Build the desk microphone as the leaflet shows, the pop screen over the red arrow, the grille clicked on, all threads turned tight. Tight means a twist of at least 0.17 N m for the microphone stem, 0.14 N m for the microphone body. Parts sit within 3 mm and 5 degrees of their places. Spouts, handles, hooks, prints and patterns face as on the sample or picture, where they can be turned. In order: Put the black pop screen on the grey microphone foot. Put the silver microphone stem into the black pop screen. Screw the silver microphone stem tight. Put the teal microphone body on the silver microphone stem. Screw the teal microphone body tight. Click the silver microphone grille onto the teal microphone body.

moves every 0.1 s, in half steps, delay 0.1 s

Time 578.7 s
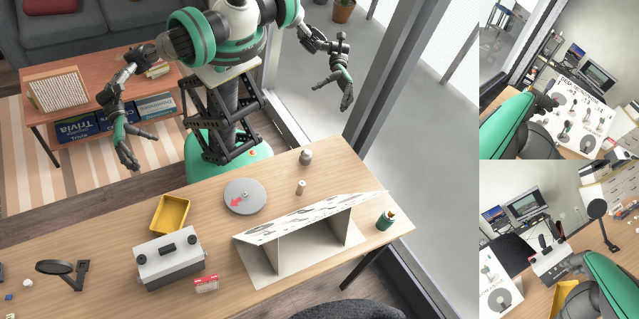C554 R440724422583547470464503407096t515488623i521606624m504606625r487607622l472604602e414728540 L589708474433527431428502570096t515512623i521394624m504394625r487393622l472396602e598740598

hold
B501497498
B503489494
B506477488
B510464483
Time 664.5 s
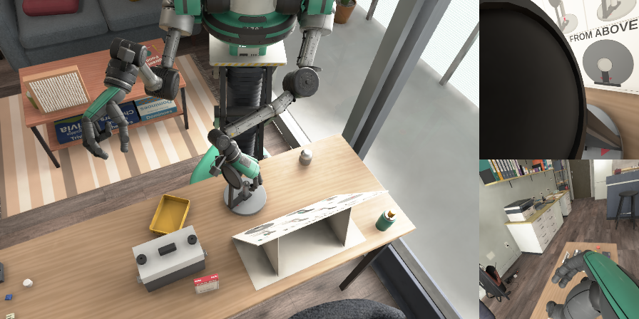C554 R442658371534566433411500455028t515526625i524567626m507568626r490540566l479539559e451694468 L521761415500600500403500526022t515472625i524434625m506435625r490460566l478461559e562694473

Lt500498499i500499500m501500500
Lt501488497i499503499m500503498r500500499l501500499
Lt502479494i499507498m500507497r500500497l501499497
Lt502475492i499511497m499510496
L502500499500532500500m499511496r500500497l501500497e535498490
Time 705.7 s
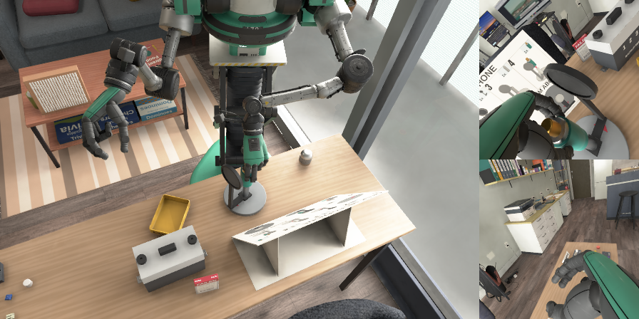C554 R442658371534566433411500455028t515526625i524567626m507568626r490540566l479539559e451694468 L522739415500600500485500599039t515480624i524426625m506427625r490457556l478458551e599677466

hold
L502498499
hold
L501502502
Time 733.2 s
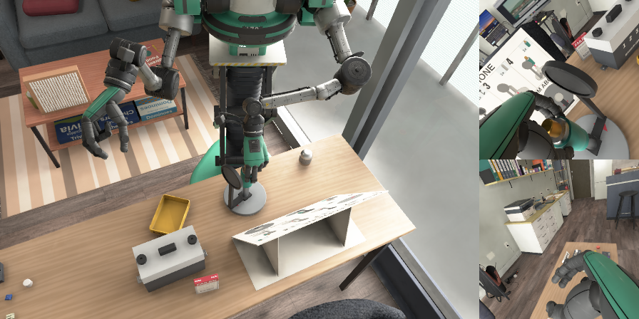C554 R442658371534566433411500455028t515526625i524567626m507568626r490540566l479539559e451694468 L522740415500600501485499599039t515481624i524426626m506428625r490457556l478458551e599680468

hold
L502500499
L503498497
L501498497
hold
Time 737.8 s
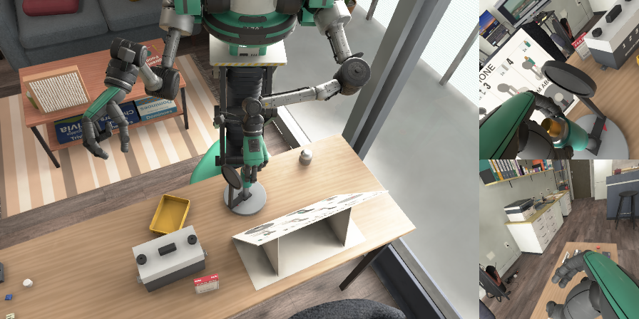C554 R442658371534566433411500455028t515526625i524567626m507568626r490540566l479539559e451694468 L521740415500600500485500599039t515480624i523425626m507426625r490457556l478458551e598681468

hold
L498502501
L498502501
L499500503
L498498505
L499498503
L499500503
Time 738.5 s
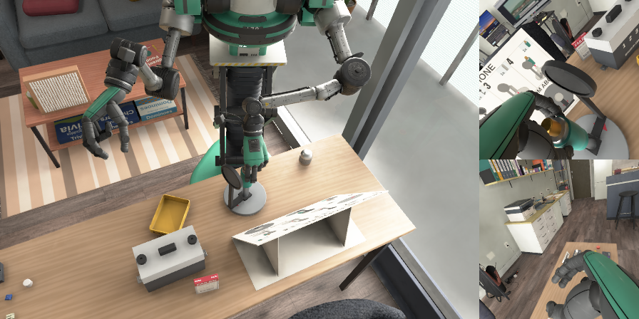C554 R442658371534566433411500455028t515526625i524567626m507568626r490540566l479539559e451694468 L522740415500600500485500599039t515480624i523425626m507426625r490457556l478458551e599681468

hold
hold
hold
L498500501500540500500t503485497i499510498m499508498
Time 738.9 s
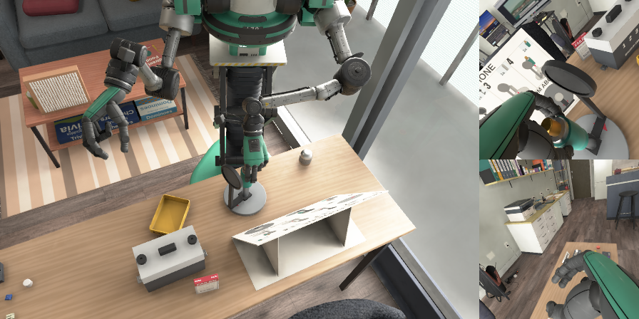C554 R442658371534566433411500455028t515526625i524567626m507568626r490540566l479539559e451694468 L522740415500600500485500599039t516479624i523425626m507426625r490457556l478458551e599681468

L499500498500582500500t503486497
L500500500501604502500t503487497i500508498m500507498e567460512
L498500501501606502500t501487497m501506498
L496502502501598502500t500488498
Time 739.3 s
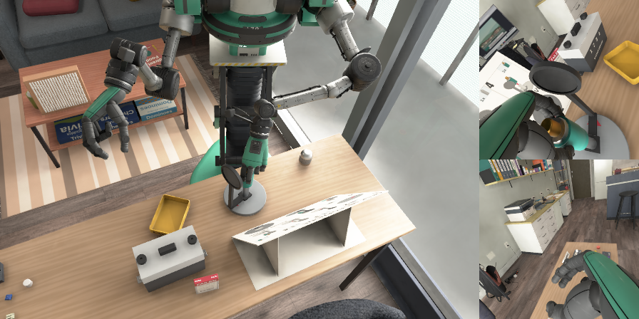C554 R442658371534566433411500455028t515526625i524567626m507568626r490540566l479539559e451694468 L522740415501600501530499595039t517480624i523425626m505427625r490457556l478458551e607677470

L494502502501588502500t500489498m500506499e513450490
L495502504501580502500i499507499
L497500503501576502500m500505499
L496500502501574502500
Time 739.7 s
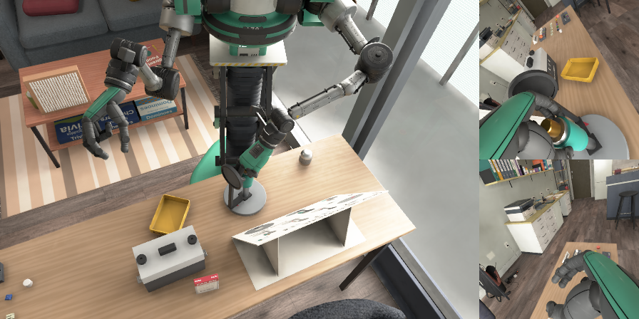C554 R442658371534566433411500455028t515526625i524567626m507568626r490540566l479539559e451694468 L521740415501600501581499559039t515481624i524426625m505427625r490457556l478458551e611667468

L496500502499578503500t503488498
L496500502499584503500t502488498
L495500504501590502500
L495500504501596502500
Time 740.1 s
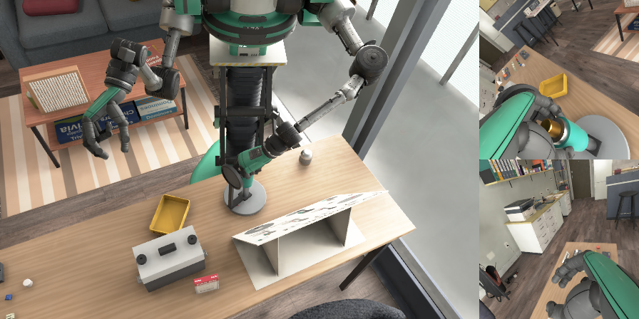C554 R442658371534566433411500455028t515526625i524567626m507568626r490540566l479539559e451694468 L521740414500600500600500509039t516481624i523426625m506427625r490457556l478458551e606670466

L495500504501602502500e400508472
L495502504501606502500
L495502504500598500500t499488498i500505499
L496500506500562500500
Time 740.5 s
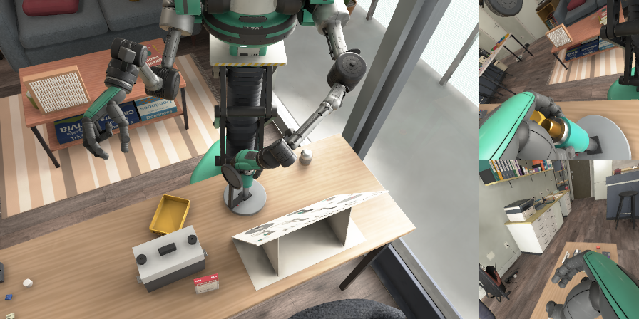C554 R442658371534566433411500455028t515526625i524567626m507568626r490540566l479539559e451694468 L521741414500600500582500443039t517482624i523427625m506428625r490457556l478458551e588673461

L496500506502526499500
Lt498487498i499504499m500502499
hold
L497502503t498491499i500502500m500501500
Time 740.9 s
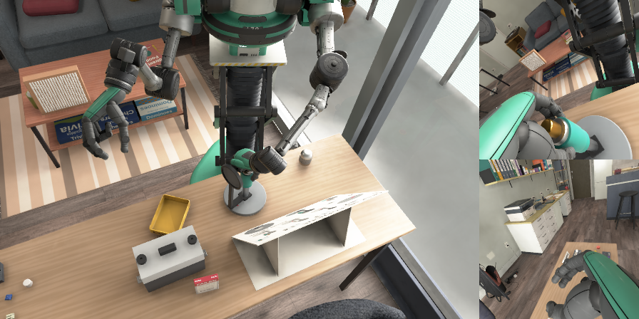C554 R442658371534566433411500455028t515526625i524567626m507568626r490540566l479539559e451694468 L521740415499600500564501423040t517483624i524427625m506428625r490457556l478458551e577672460

L499502503499496498500t500497500i500501500m500501500
L501502502499484498500t501501500i500499500m500499500
L503500501499446498500t501501500e577504508
L504500500501406497500t501501500i500498500m500498500
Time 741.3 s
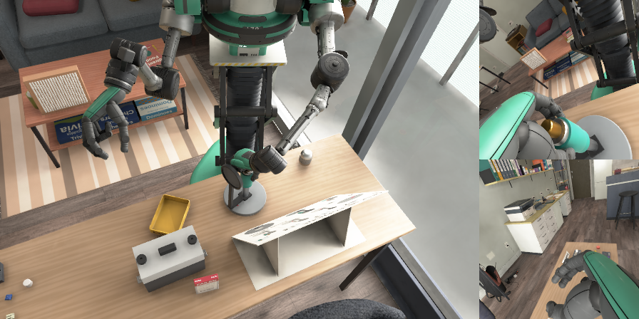C554 R442658371534566433411500455028t515526625i524567626m507568626r490540566l479539559e451694468 L520741415500600500567500426042t516484624i524427625m506428625r490457556l478458551e579672460

L507500501502386499500t501502500i500497500m500497500e632498528
L503498503501386502500t500504500i500494500m500493500r500501502l500501501
L502498504500398500500t499503500r500502504l500501503
L499496503500412500500t499501500i500496500r500501503l500501504e558466515
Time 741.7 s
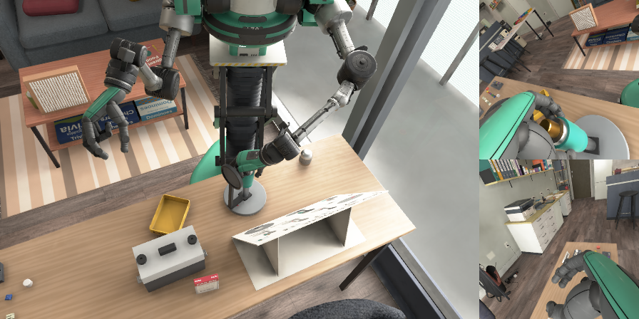C554 R442658371534566433411500455028t515526625i524567626m507568626r490540566l479539559e451694468 L521741415501600500599499487048t517487624i524423625m506424625r490457556l478458551e601672465

L500498500500422500500t499499500m500498500r500501506l501502506
L500500500500426500500e527476508
L501500502500428500500r500500504l501500502
L501500502500428500500r500500502l501500502
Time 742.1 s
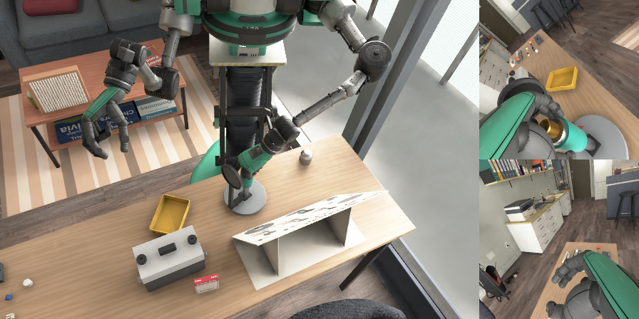C554 R442658371534566433411500455028t515526625i524567626m507568626r490540566l479539559e451694468 L521741415501600500590499543053t516487624i524419625m506419625r490459563l478461557e610666467

L500498500500420500500r500500502
L499498498500408500500
L499498498498396501500
L501498497497388499500r500501501e444546490
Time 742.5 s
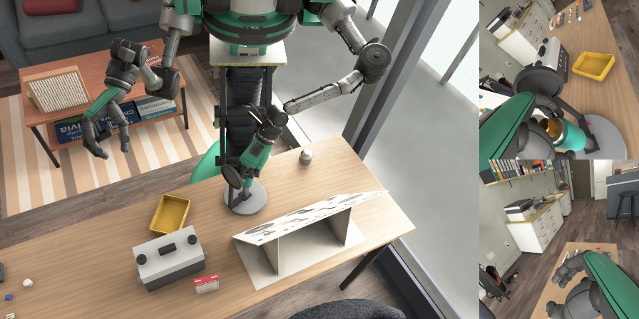C554 R442658371534566433411500455028t515526625i524567626m507568626r490540566l479539559e451694468 L521741416500600501554499584053t516487624i524419625m506419625r490459565l479461559e610670469

L499498498499382498500
L499498498501380497500e404538483
L500502500501380497500
L499500503501382497500e389530491
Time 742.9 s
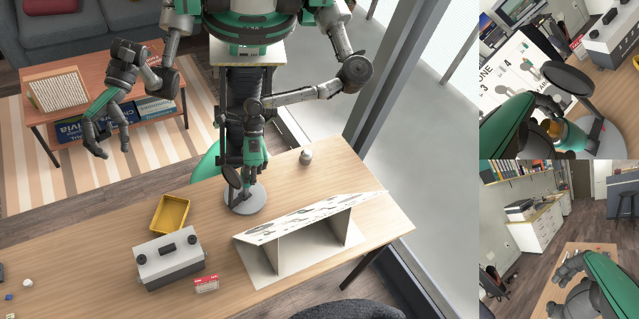C554 R442658371534566433411500455028t515526625i524567626m507568626r490540566l479539559e451694468 L521741415499600500478500597053t516487624i524419625m506419625r490460566l479461559e597679466

L500502504503402497500
L500500504503446497500
hold
hold
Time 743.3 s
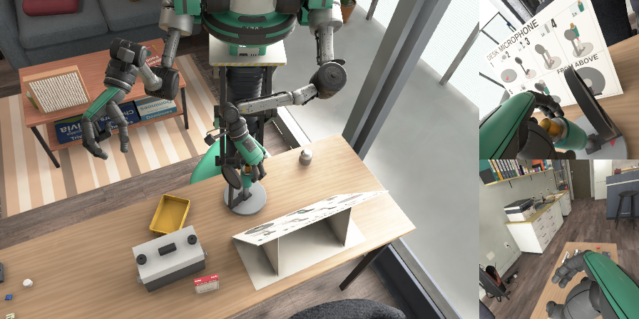C554 R442658371534566433411500455028t515526625i524567626m507568626r490540566l479539559e451694468 L521741415500600500424500565053t516487624i524419625m506419625r490460566l479461559e580684465

L502500499500500500500
Lt499495500i500505500m500505500
hold
Lt500495500i500505500
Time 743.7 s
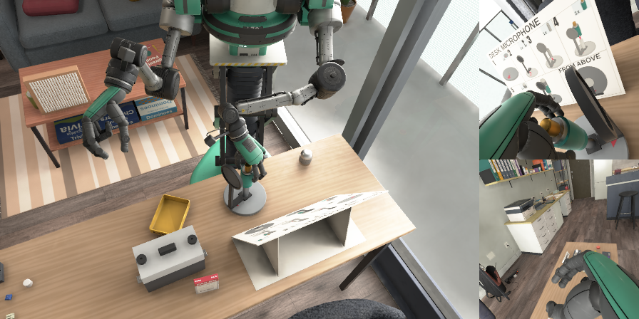C554 R442658371534566433411500455028t515526625i524567626m507568626r490540566l479539559e451694468 L521741415500600500423500564051t515486624i524420625m506420625r490460566l479461559e579684465

L501498502t500496500i500504500m500504500
L501498502t500496500i500501500m500504500
Lt500501500i500499500m501500500
Lt500497500i500502500m500501500r500500499
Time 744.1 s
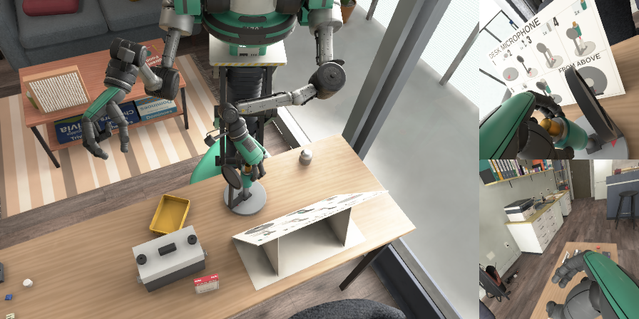C554 R442658371534566433411500455028t515526625i524567626m507568626r490540566l479539559e451694468 L521741415500600500423500564042t515482625i524424625m506425625r490460566l479461559e580684465

Lt500492499i499505500m500503499r500500497l500500498
Lt501488498i499506499m500505498
Lt501490498r500500497l501500497
L500500500500520500500t501489498i499507499m500507499r500500497
L500498500500564500500t500489498r500500497l501499498
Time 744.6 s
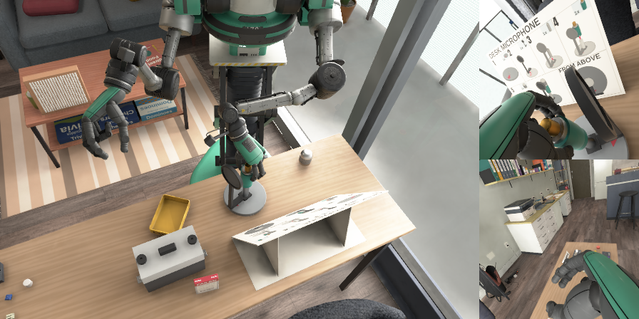C554 R442658371534566433411500455028t515526625i524567626m507568626r490540566l479539559e451694468 L521741415500600500423500564040t515480624i524425625m506425625r490460563l479461557e579684465

L502498499498600501500r500500497l500500498e594470498
L502498499498616501500i500507499r500500497l500500498
L502498499501618502500
L500498500501618502500r500499498l500499498e591458517
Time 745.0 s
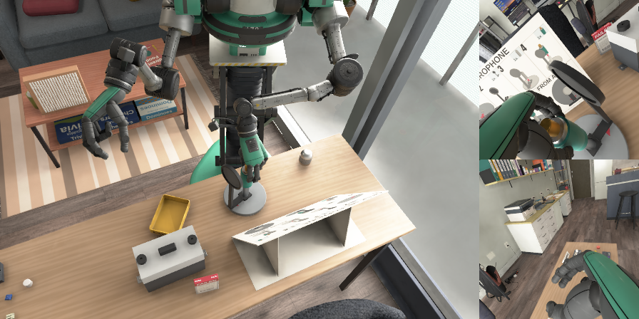C554 R442658371534566433411500455028t515526625i524567626m507568626r490540566l479539559e451694468 L521741415500600500472500596039t515480624i524426625m506426625r490460560l479460554e595679466

L501498502499616503500
L501500502501608502500e553452509
L499500503501600502500r500499499l500499499e529444497
L499500503501588502500
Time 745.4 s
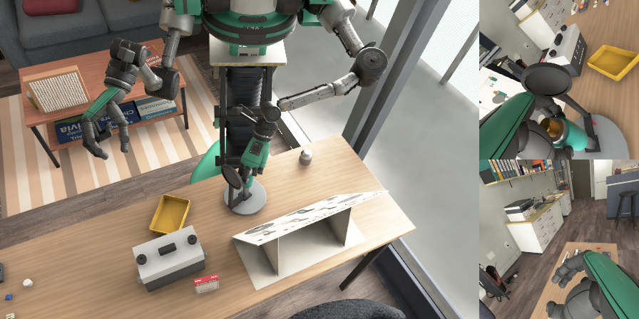C554 R442658371534566433411500455028t515526625i524567626m507568626r490540566l479539559e451694468 L522741415501600500550499587039t515480624i524425625m506426625r490460558l478459552e610671469

L501500502501576502500
L500500500501570502500t502489498r500499499
L500500500501570502500
L498498501501574502500e478538498
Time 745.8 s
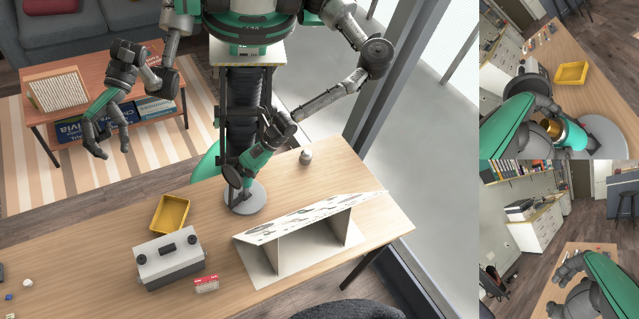C554 R442658371534566433411500455028t515526625i524567626m507568626r490540566l479539559e451694468 L522741415500600500588500547039t514480624i524425625m506426625r490459557l478458552e610663467

L498498501500576500500r499499499l500500499e468556500
L500498500501586502500
L500500500501602502500
L498500501499614503500
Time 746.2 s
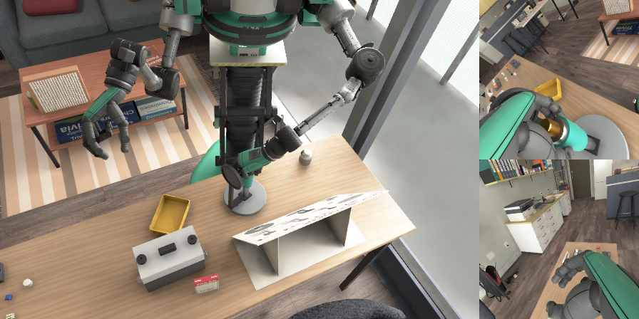C554 R442658371534566433411500455028t515526625i524567626m507568626r490540566l479539559e451694468 L522741415501600500600500495039t515480624i524426625m506426625r490458556l478458551e604672466

L498500501498620501500
L498498501498594501500
L499498503500550500500
hold
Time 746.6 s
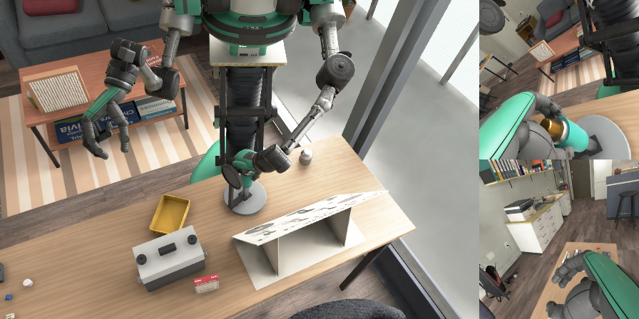C554 R442658371534566433411500455028t515526625i524567626m507568626r490540566l479539559e451694468 L521741415499600500569501428039t516481624i524426625m506427625r490457556l478458551e580673460

hold
hold
L500500500499498498500t500494499i500502499m500502499
L500500500499486498500t501500500i501500500m500501500e519494499
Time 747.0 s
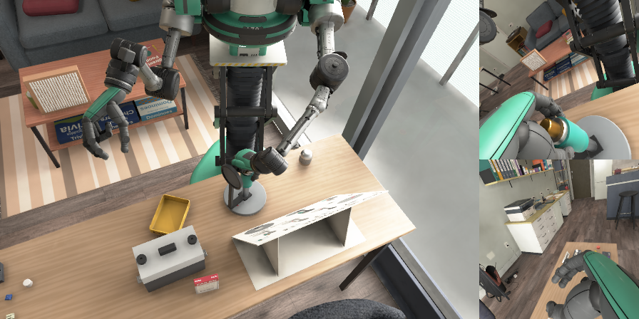C554 R442658371534566433411500455028t515526625i524567626m507568626r490540566l479539559e451694468 L521741415499600501564501424039t515481624i524427625m506427625r490457556l478458551e577673460

L500500500499448498500t500501500i500499500m500499500
L503500501499410498500t500501500i500498500m500498500
L505500502499388498500t501501500i499497500m500497500e630504529
L505496502500384500500t501502500i500497500m500497500
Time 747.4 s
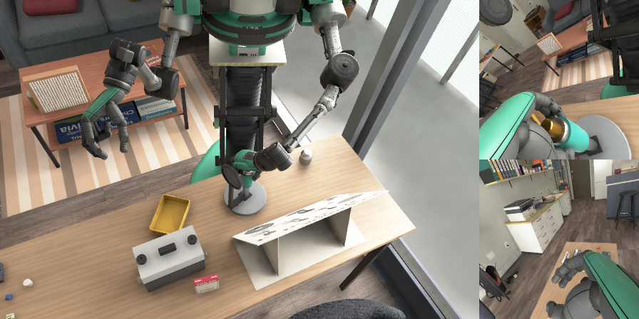C554 R441658371534566433411500455028t515526625i524567626m507568626r490540566l479539559e451694468 L521741415501600500585500448043t515484624i524425625m506426625r490457556l478458551e589673462

L501496502500396500500t500504500i500495500m500494500r500500503l501501503
L498498501498410501500t500503500i500496500m500495500r500501504l500501503e561470516
L498500501498420501500r500502507l501502506
L500500500500424500500l500501503e530480510
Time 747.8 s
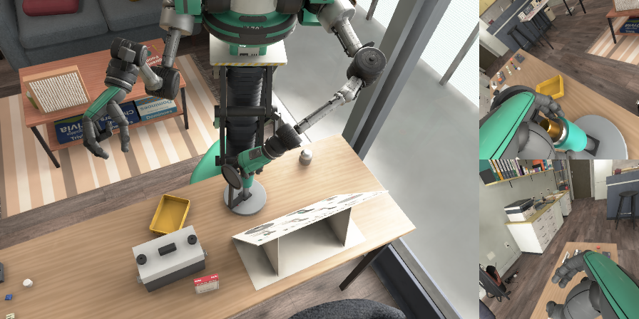C554 R442658371534566433411500455028t515526625i524567626m507568626r490540566l479539559e451694468 L521741415501600501598499518052t515487624i524420625m506420625r490458558l478459553e607670467

L501498502500426500500r500500504
L501498502500426500500t499500500r500500502l500500502
L500498500500416500500r500500502
L499498498500406500500
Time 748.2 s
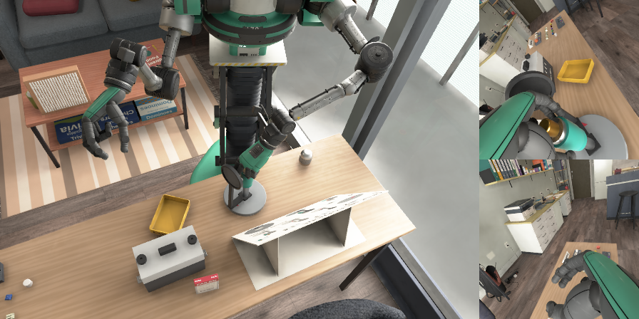C554 R442658371534566433411500455028t515526625i524567626m507568626r490540566l479539559e451694468 L522741415501600501576499564053t515488624i524420625m506419625r490459564l478460556e612668469

L497498497498396501500r500500502l501500502
L499498498497388499500e442544489
L499498498499382498500
L499498498501380497500e404536483
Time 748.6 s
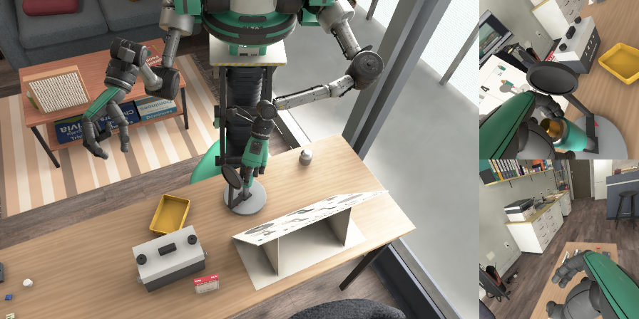C554 R442658371534566433411500455028t515526625i524567626m507568626r490540566l479539559e451694468 L521741415499600501517499599053t515487624i524420625m506419625r490459566l478461559e605677469

L498502501501382497500
L498500501501382497500
L500500504501406497500
L500500504503450497500e450506499
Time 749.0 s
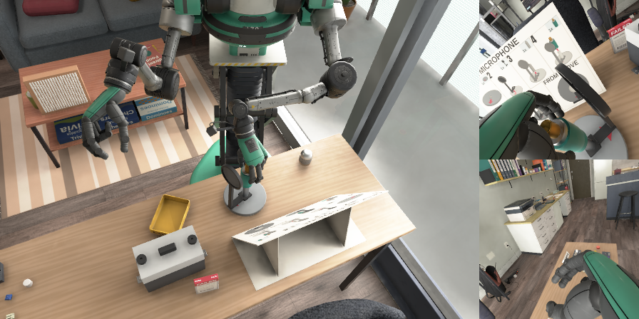C554 R442658371534566433411500455028t515526625i524567626m507568626r490540566l479539559e451694468 L521741415499600499439500579053t515487624i524420625m506419625r490459566l479461559e585685466

hold
hold
L503500501500500500500
hold
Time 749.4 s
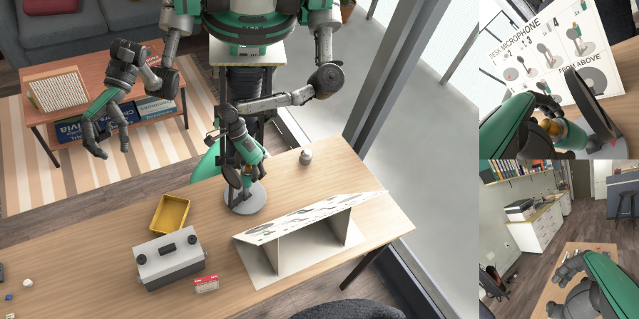C554 R442658371534566433411500455028t515526625i524567626m507568626r490540566l479539559e451694468 L521741415500600500423500564053t515487624i524420625m506419625r490459566l479461559e579685466

hold
L498500501t500495500i500505500m500505500
hold
Lt500495500i500505500m500505500
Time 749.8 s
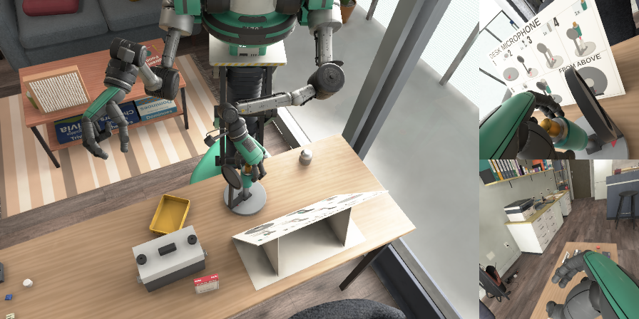C554 R442658371534566433411500455028t515526625i524567626m507568626r490540566l479539559e451694468 L521741415500600500423500564048t515485624i524422625m506422625r490459566l479461559e579685466

Lt500496500i500505500m500505500
Lt500496500i499500500m500505500
Lt501500500m500501500
Lt500497500i499502500m500502499r500500499
Lt501492499i500505500m500504499r500500497l500500498
Lt501489498i500507499m500506498l501500497
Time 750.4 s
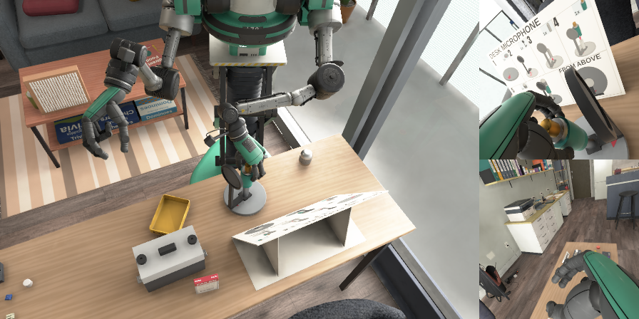C554 R442658371534566433411500455028t515526625i524567626m507568626r490540566l479539559e451694468 L521741415500600500423500564042t515482625i523425625m506425626r490459566l479461559e579685466

Lr500500497
L500500500500524500500t500489498i499508499m500508498r500500497l501499498
L500500500500568500500i499507499r500500497l501500498
L502498499498604501500r500500497l500500498e598472501
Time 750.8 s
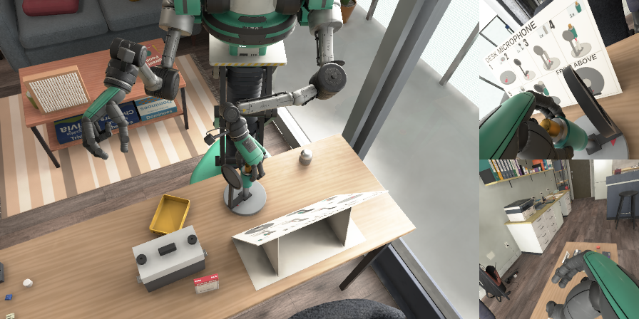C554 R442658371534566433411500455028t515526625i524567626m507568626r490540566l479539559e451694468 L521741415500600500431500572039t515480624i524426625m506426625r490459562l479460556e580685466

L502498499499618503500t501488498r500500497l500500498
L502500499501618502500e602460513
L500500500500618500500m500506499r500499497l500499498
L500500500498614501500e572456514
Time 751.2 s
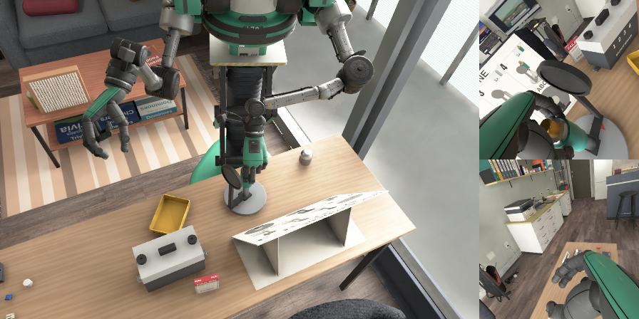C554 R442658371534566433411500455028t515526625i524567626m507568626r490540566l479539559e451694468 L521741415500600501505499600039t515481624i524426625m506427625r490460559l479460554e600679467

L501500502501610502500
L501502502501602502500m500506498r500499498l500499499e530440494
L501502502501588502500
L500500500501576502500
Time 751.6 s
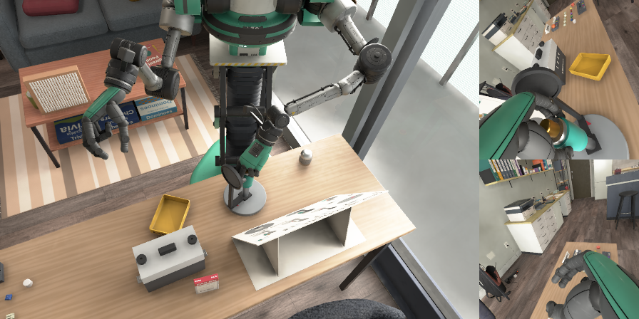C554 R442658371534566433411500455028t515526625i524567626m507568626r490540566l479539559e451694468 L521741415501600500572500570039t515480624i524426625m506426625r490458557l478459552e611669469

L500500500503572501500
L500500500501574502500
L500500500501576502500
L499498498499578503500e461554499
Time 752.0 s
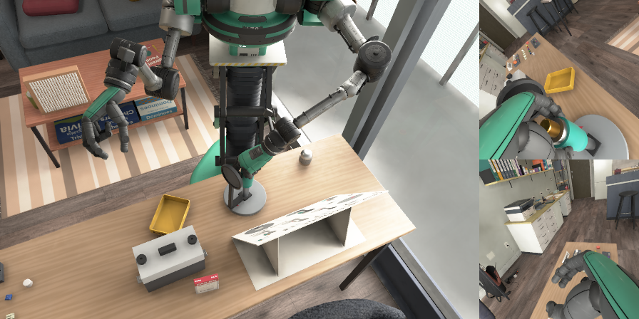C554 R442658371534566433411500455028t515526625i524567626m507568626r490540566l479539559e451694468 L522741415500600500597500526039t515480624i524426625m506426625r490458556l478458551e609666467

L499500498499590503500
L500500500499606503500
L497500499498616501500
L497500499500616500500
